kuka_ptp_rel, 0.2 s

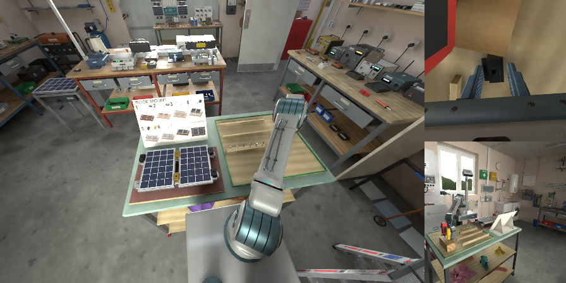R joints 33 62 -14 62 14 58 25, 569 -425 42, -1 0 -100, -95 -30 1, 35. Torso joints 610. Base. Camera 0 137 738, 64 -11 -76, -17 -99 0

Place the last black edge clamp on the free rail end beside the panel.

PTP_REL {A1 0.01, A2 0.06, A3 0.00, A4 -0.07, A5 0.00, A6 -0.01, A7 0.01}
GRIP(0.3)
